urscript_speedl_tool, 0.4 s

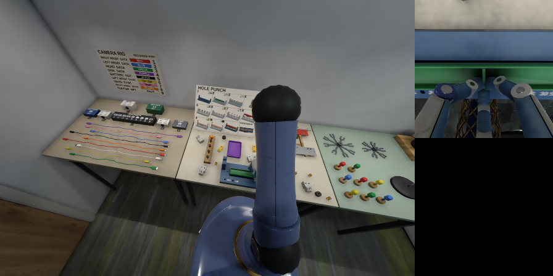R 257 742 321, -3 99 -10, 77 -4 -64, 3, tips 0 -9 146, 8 4 146, -9 5 146. Base. Camera 790, 0 79 62, 100 0 0

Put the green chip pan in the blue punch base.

speedl(in_tool([0.002, -0.002, 0.025, -0.03, -0.06, 0.00]), a=5)
rq_move(255)
set_thumb([0.000, 0.000, 0.000])
set_index([0.000, 0.000, 0.000])
set_middle([0.000, 0.000, 0.000])
set_base([0.000, 0.000, 0.000])
